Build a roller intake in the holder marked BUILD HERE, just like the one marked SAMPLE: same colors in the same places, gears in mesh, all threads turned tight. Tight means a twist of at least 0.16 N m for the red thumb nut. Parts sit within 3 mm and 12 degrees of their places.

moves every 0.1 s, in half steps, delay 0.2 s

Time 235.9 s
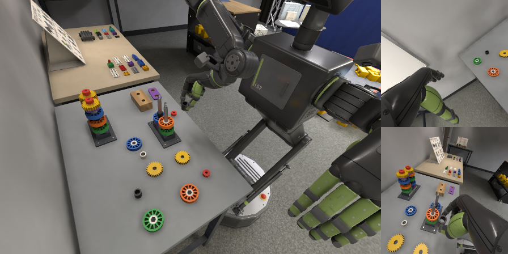C546 R501592366464592482456500590009t515529624i516562625m506544568r490540560l480538554e507522418 L556564278499600500584501554096t515512623i521394624m504394625r487393622l472396602e638558276

R484496511499504502500
hold
R500498504
hold
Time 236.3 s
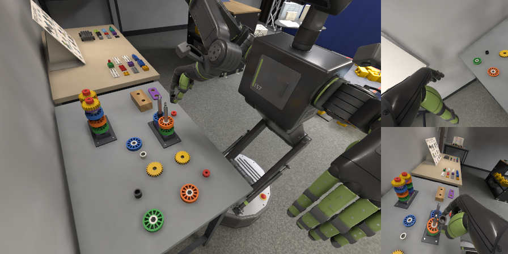C546 R493590370463591484461500592009t515529624i516562625m506544568r490540560l480538554e505522423 L555564278499600500584501554096t515512623i521394624m504394625r487393622l472396602e638558276

hold
R480504509500498500500e503494507
R461510514e503490514
R467518512500498500500e499498509
R482526510e493508500
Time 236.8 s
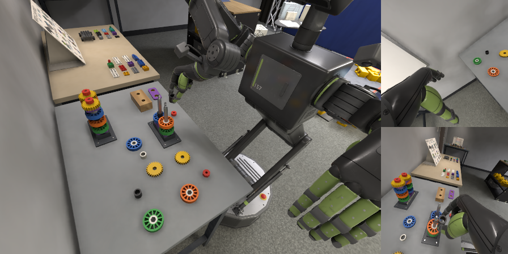C546 R491590371463591484460499592009t515529624i516562625m506544568r490540560l480538554e505522424 L556564278499600500584501554096t515512623i521394624m504394625r487393622l472396602e638558276

R492530505
R499530502
R502532501
R501536503
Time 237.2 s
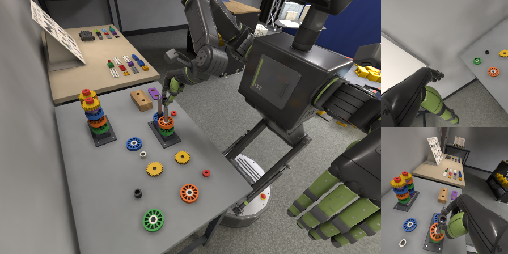C546 R485596372463592484459499591009t515529624i516562625m506544568r490540560l480538554e504523424 L556564278499600500584501554096t515512623i521394624m504394625r487393622l472396602e638558276

R501550503e480532483
R502564501
R502562501
R502548501
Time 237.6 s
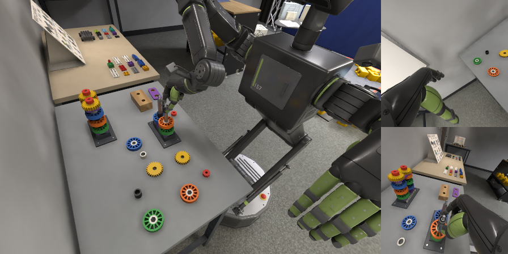C546 R486605372463591484459499591009t515529624i516562625m506544568r490540560l480538554e501527421 L556564278499600500584501554096t515512623i521394624m504394625r487393622l472396602e638558276

R503524502
hold
hold
hold
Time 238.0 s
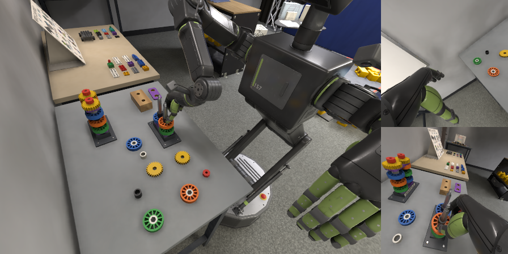C546 R486616372463591484459499591009t515529624i516562625m506544568r490540560l480538554e499533417 L556564278499600500584501554096t515512623i521394624m504394625r487393622l472396602e638558276

Rt500505499i501495499l500499500
Rt500502500i500498500l500499500
Rt500499500i500501500l500501500
Rt500497500i500503500l500501500
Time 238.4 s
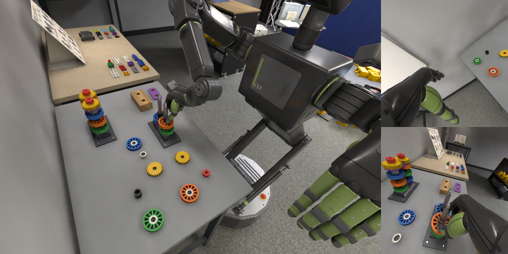C546 R486616372463591484459499591009t515529624i516562625m506544568r490540560l480538554e499533417 L556564278499600500584501554096t515512623i521394624m504394625r487393622l472396602e638558276

R499498502t500495500i500505500
Rt500491500i500511500m500500502r500500502l500500502
Rt500495500i499508500l500500503
Rm500500502
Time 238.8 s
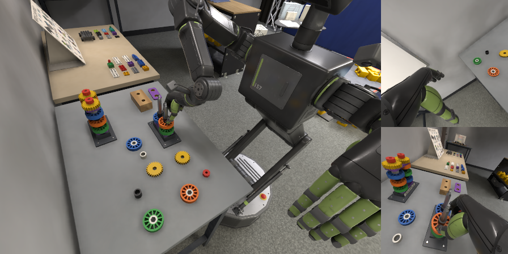C546 R486616372463591484459499591015t515525625i516566626m506544568r490540560l479538554e499533417 L556564278499600500584501554096t515512623i521394624m504394625r487393622l472396602e638558276

Rm500500502r500500502l500501503
Rm500500502r500500502
R501494503m500500502r500500502l500500502
R501476503m500500502r500500502
R501452503
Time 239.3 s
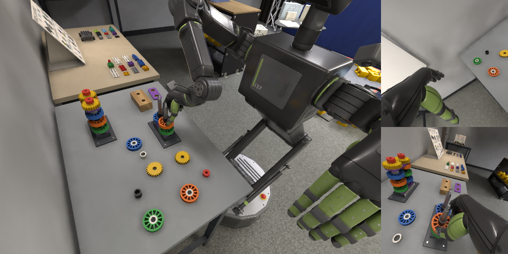C546 R486616372463591484459499591023t515521625i515573626m506544572r490540564l479539559e499533417 L556564278499600500584501554096t515512623i521394624m504394625r487393622l472396602e638558276

R501426503m500500502r500500502
R501410503
R500416500500496500500
R498436492500492500500
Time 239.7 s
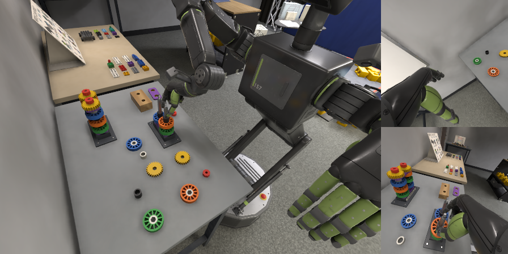C546 R486603372463591484459499591023t515521625i515573626m506544574r490540566l478538559e500529421 L556564278499600500584501554096t515512623i521394624m504394625r487393622l472396602e638558276

R497464470500484500500
R498490450500476500500
R498512431500470500500e507510462
R497524421499464502500e507516455
